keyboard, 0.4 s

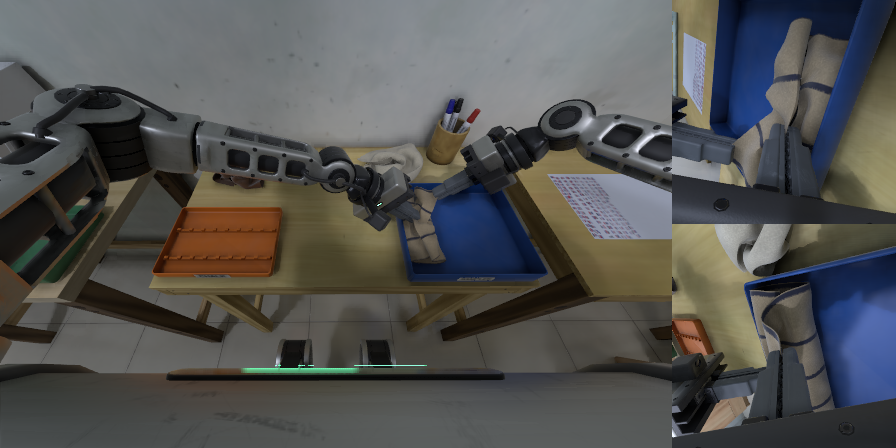R 225 365 327, -66 75 1, 75 66 0, 2. L 162 386 281, 79 61 0, -61 79 0, 2. Base. Head 0 56. Camera 445, 0 83 56, 100 0 0

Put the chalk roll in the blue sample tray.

R> a15 r5 w10 l3 x2 L> x2
